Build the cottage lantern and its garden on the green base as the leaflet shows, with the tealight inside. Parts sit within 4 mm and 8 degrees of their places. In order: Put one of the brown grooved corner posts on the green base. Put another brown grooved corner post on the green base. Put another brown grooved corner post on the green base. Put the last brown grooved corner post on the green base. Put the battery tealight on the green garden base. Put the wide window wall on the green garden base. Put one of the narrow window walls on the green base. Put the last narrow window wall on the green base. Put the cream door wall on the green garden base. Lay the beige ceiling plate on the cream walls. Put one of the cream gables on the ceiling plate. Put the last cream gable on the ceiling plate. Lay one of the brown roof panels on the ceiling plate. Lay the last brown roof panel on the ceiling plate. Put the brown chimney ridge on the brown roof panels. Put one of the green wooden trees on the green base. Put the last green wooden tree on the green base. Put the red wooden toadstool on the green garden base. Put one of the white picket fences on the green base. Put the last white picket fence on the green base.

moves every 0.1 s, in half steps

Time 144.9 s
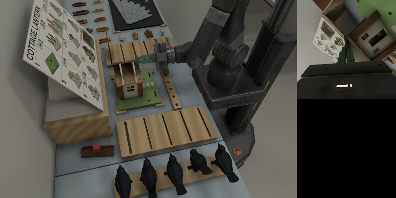C551 R483662433401509490513578439004e564566438

hold
hold
hold
R513500504
R530500509
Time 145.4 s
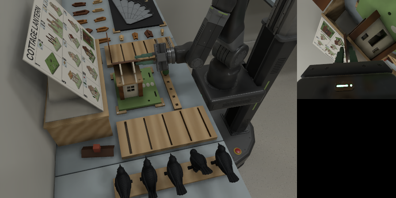C551 R484662433401509490513578439015e564566438

R537488515501496494500
R533476524501488486500
R516474532511482484500
R496480531525478483500
R479488528536480483500
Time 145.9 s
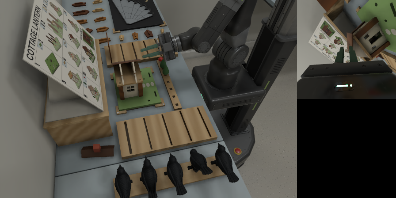C551 R489657439404521480529581449015e586561456

R475492529539482482500
R473498529541484482500
R471498532539486480500
R466500535536492475500
R461502542535498469500
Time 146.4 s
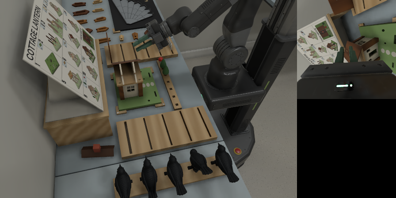C551 R481656448414546479549586486015e595562458

R455502545532498464500
R452504548527500458500
R448506550522500455500
R447506553520498454500
R446506551519496452500
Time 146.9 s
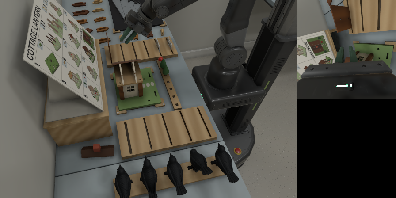C551 R468657461439579493579562505015e582562456

R448508548517494450500
R450508546513492451500
R450508546509490451500
R449510544507490452500
R451512542505490452500
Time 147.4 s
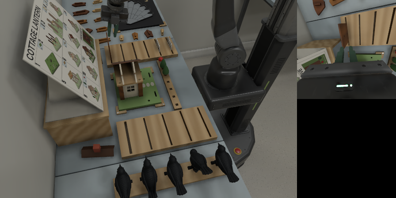C551 R454660473481598499597519518015e550569457

R463516531504492465500
R479522518500494480500
R493514507500496490500
R500504502
hold
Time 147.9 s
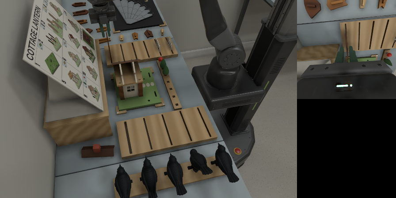C551 R448664478500600500597500523015e534576459

hold
hold
R502500500500500502505
hold
R502498500
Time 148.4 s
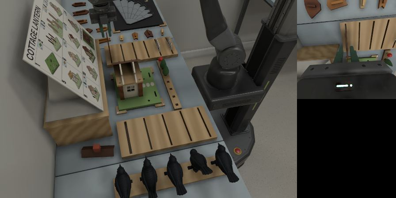C551 R448664478499600500597500523020e534576459

hold
R502504500
R502518500
R502530498
R502532498
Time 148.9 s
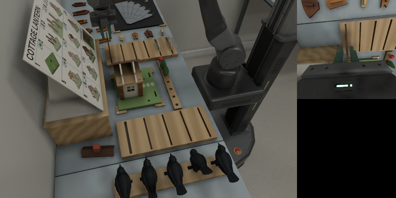C551 R448668478500600500597500523020e533577459

R504526499500502500500
R502512500
R502502500500500500500
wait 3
R502498500500500500480
hold
hold
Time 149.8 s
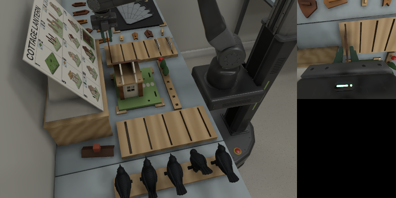C551 R448671478500600500597500522020e532578459

hold
hold
hold
hold
R502482500
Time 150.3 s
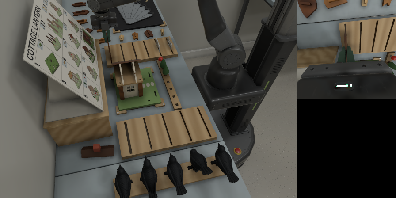C551 R448671478500600500597500522004e532578459

R504460497500500502500
R517430493500496508500
R532408484501492514500
R542404472502484524500
R545414457502476532500
